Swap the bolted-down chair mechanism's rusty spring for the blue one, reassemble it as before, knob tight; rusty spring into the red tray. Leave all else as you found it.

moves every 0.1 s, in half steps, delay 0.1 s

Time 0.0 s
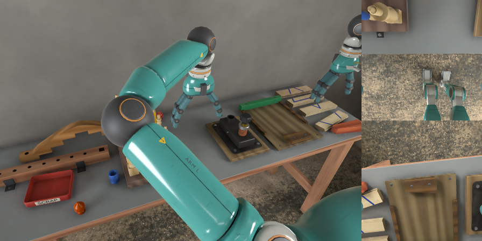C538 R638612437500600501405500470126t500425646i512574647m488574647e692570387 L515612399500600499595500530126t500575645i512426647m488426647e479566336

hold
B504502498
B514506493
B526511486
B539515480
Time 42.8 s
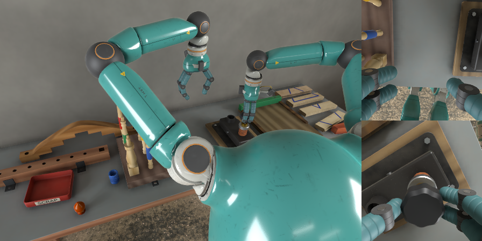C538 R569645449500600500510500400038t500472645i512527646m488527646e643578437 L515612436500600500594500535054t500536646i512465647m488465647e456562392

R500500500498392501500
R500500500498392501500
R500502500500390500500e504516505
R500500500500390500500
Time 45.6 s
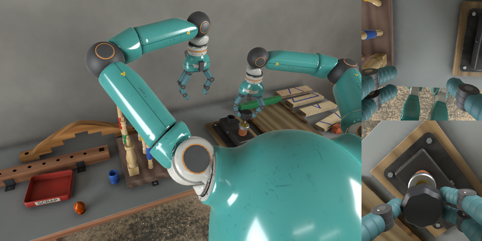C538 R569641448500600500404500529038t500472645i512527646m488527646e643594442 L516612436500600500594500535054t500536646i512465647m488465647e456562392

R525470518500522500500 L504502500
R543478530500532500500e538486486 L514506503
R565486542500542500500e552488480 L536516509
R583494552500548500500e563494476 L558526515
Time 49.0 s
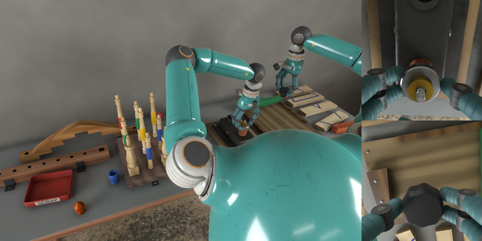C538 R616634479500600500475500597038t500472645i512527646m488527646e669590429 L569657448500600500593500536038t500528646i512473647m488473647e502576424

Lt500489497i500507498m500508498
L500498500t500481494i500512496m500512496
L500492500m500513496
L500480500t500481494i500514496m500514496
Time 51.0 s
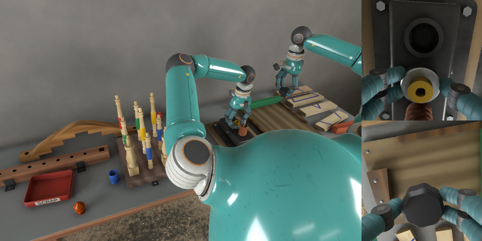C538 R616634479500600500475500597038t500472645i512527646m488527646e669590429 L565666460500600500593500536035t500526645i512475646m488474647e502585427

hold
hold
Lt500487496i500510498m500511497
Lt500495499i500503499m500504499
Lt500501500i500499500m500499500
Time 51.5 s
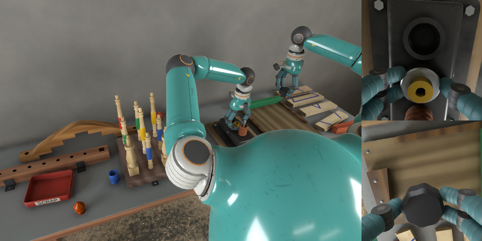C538 R616633479500600500475500597038t500472645i512527646m488527646e669590429 L565667460500600500593500536035t500527645i512475646m488474647e502585427

Lt500502500i500498500m500498500
L499496498t500503500i500497500m500496500
L499490498t500503500i500496500m500495500
L502480495t500506500i500493500m500493500
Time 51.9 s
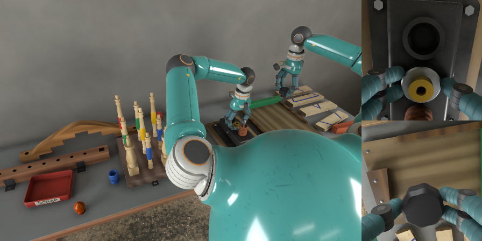C538 R616634479500600500475500597038t500472645i512527646m488527646e669590429 L565667460500600500593500536040t500530646i512473646m488472646e502585427

L505476487t500501500i500498500m500499500
L510482476m500501500
L512490467
L514496462
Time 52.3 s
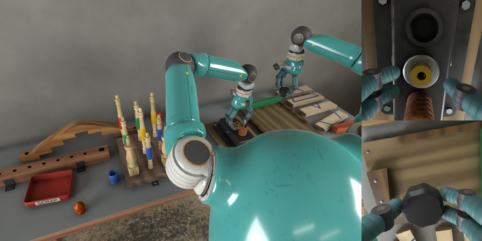C538 R616634479500600500475500597038t500472645i512527646m488527646e669590429 L566663457500600500593500536047t500532646i512469647m488468646e502582426

L514498462t500496500i500504500m500504500e508482494
L512500471t500495500i500505500m500505500
L507500482t500495500i500505500m500505500
L503500492t500495500i500505500m500505500
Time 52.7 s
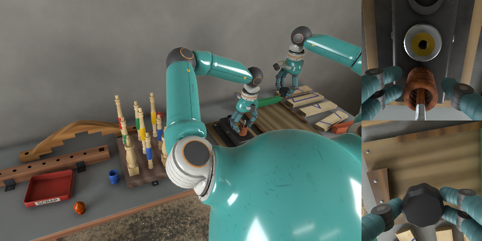C538 R616634479500600500475500597038t500472645i512527646m488527646e669590429 L569662449500600500593500536040t500529646i512472647m488472646e503578425

R500500500 L501500497t500495500i500505500m500505500
Lt500495500i500505500m500505500
Lt500495500i500505500m500505500
L500500500t500498500i500501500m500501500
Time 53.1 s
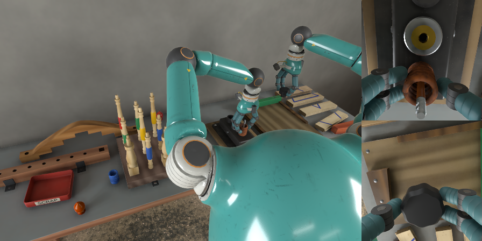C538 R616634479500600500475500597038t500472645i512527646m488527646e669590429 L569662448500600500593500536030t500524646i512477647m488477647e503578425

Lt500492497i500505498m500505498
L500498500t500486495i500510497m500510497
L500488500t500482493i500513496m500513496
L500470500i500513496m500513496
L500446500t500483494i500514496m500514496
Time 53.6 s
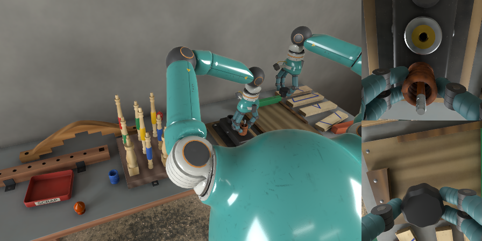C538 R616634479500600500475500597038t500472645i512527646m488527646e669590429 L569659448500600500593500536027t500522645i512478646m488478646e502577424

L500426500
L498416501
L489416500498498501500
L465422504498494501500
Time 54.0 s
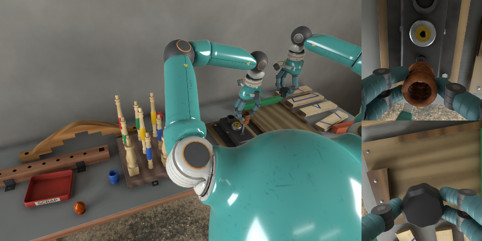C538 R616634479500600500475500597038t500472645i512527646m488527646e669590429 L568642448500600500593500537027t500522645i512478647m488478646e500569420

L439428510500492500500e449466472
L411434516500488500500e430470467
L394440516500484500500e420480464
L388444517500484500500e418486461
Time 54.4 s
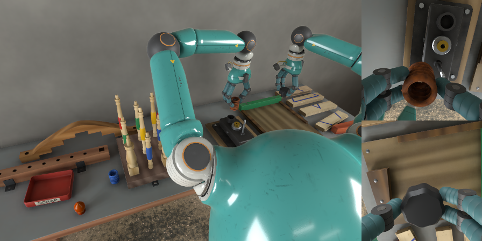C538 R616633479500600500475500597038t500472645i512527646m488527646e669590429 L550627451500600500589500545027t500522645i512478647m488478647e485563413

L386444518498484501500e427490461
L386440518500484500500e433490459
L386442518501484502500e440494460
L384442518501484502500e449496461
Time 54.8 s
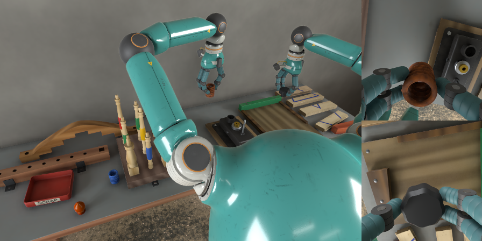C538 R616633479500600500475500597038t500472645i512527646m488527646e669590429 L525614455500600500583500555027t500522645i512478647m488478647e470562404

L386444518500484500500e457498464
L387448510498484501500e460502467
L387454504499484503500e462502466
L384470488501484502500e454506457
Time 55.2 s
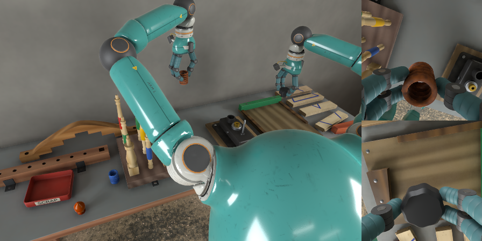C538 R616633479500600500475500597038t500472645i512527646m488527646e669590429 L502604458501600500577500564027t500522645i512478647m488478647e462562398

L382484472501484502500e443514448
L380494462500484500500e441520442
L383498458500486500500e445522441
L381500454499486503500e450526443
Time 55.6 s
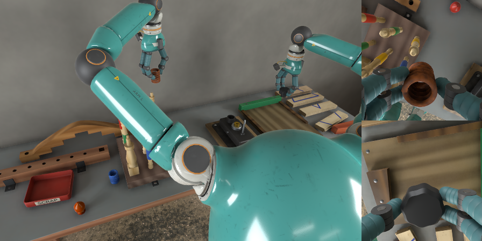C538 R616634479500600500475500597038t500472645i512527646m488527646e669590429 L476601451501600500568500573027t500522645i512478647m488478647e451565387

L381498454501484502500e456526442
L379500455500484500500e462526446
L379500455498484501500e469524452
L382500456498484501500
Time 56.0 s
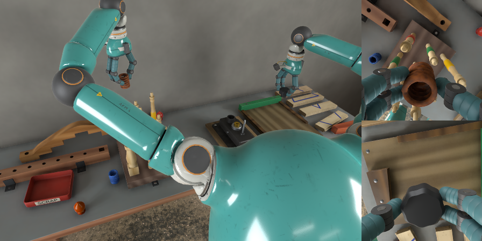C538 R616633479500600500475500597038t500472645i512527646m488527646e669590429 L446601440500600500558500582027t500522645i512478647m488478647e439572372

L384502456500484500500
L389512453501484502500
L398526448499484503500
L412548441499484503500
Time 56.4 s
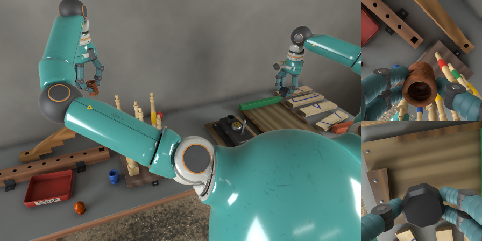C538 R616634479500600500475500597038t500472645i512527646m488527646e669590429 L422604429501600500547500588027t500522645i512478647m488478647e434578363

L427570435500484500500
L434582430500484500500
L438584430501484502500
L441584432501484502500
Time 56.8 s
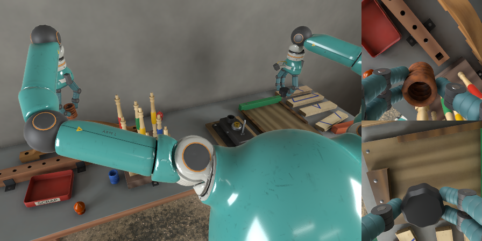C538 R616634479500600500475500597038t500472645i512527646m488527646e669590429 L408618416500600500538500593026t500522645i512478647m488478647e430586352

L440586430500484500500
L439588428500486500500
L440586430500486500500
Rt500525491i500479493 L442582433500484500500
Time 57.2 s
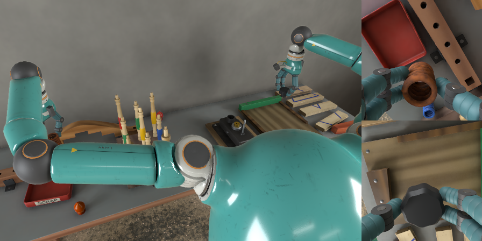C538 R616634479500600500475500597038t500472645i512527646m488527646e669590429 L393640398500600500525500597026t500522645i512478647m488478647e429595334

L446576438500486500500e504522468
L458558452498490501500
L474534470501492502500
L488516486
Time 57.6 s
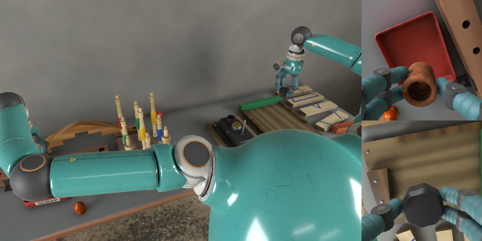C538 R616633479500600500475500597038t500472645i512526646m488527646e669591429 L384653388500600500517500598026t500522645i512478647m488478647e430598330

hold
hold
hold
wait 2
L500512500
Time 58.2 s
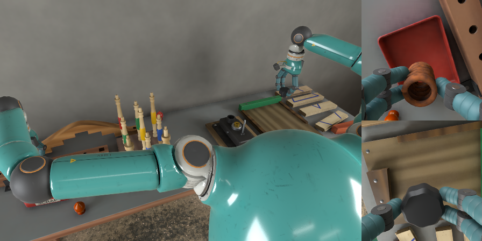C538 R616634479500600500475500597038t500472645i512526646m488527646e669590429 L383654387500600500516500599026t500522645i512478647m488478647e430598329

L500528500
L502548499
L503562501e497510503
L500564500e499510503
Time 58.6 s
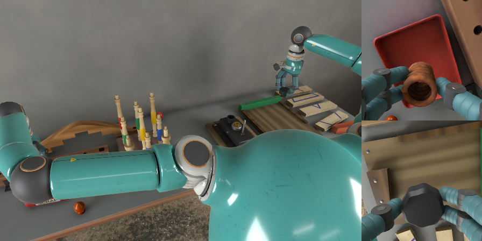C538 R616634479500600500475500597038t500472645i512526646m488527646e669590429 L383662387500600500516500599026t500522645i512478647m488478647e430599329

L500556500500500500500e497506508
L499540498
L500522500
L500510500
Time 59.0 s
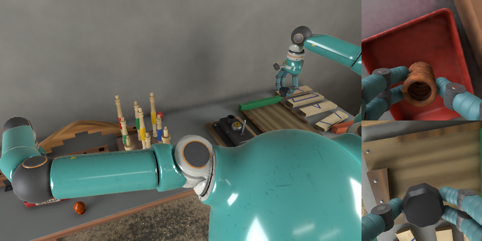C538 R616633479500600500475500597038t500472645i512526646m488527646e669590429 L383673387500600500516500599026t500522645i512478647m488478647e430600330

hold
hold
L500500500
L500504500
L501508502
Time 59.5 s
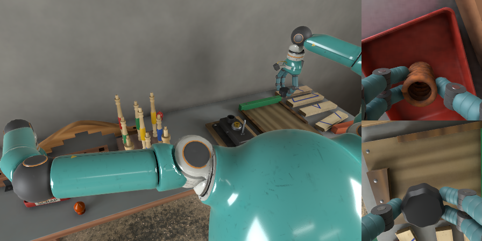C538 R616634479500600500475500597038t500472645i512526646m488527646e669590429 L383674387500600500516500599026t500522645i512478647m488478647e430600331

L501508502e499492507
L500508500e498488510
L500510500e499492507
L500498500e500500500
